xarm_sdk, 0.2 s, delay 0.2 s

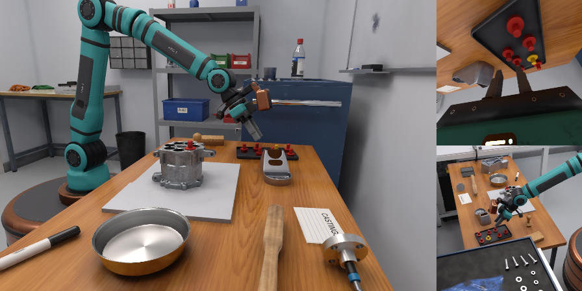R 827 -144 77, 58 -11 -81, 19 98 -1, 28. Camera 835 -1044 287, -15 95 -27, 99 16 1
arm.set_servo_cartesian([826.6, -144.4, 76.6, -179.6, 36.2, 169.4])
arm.set_gripper_position(217)

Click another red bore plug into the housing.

arm.set_servo_cartesian([827.4, -142.1, 72.3, -179.8, 36.1, 169.5])
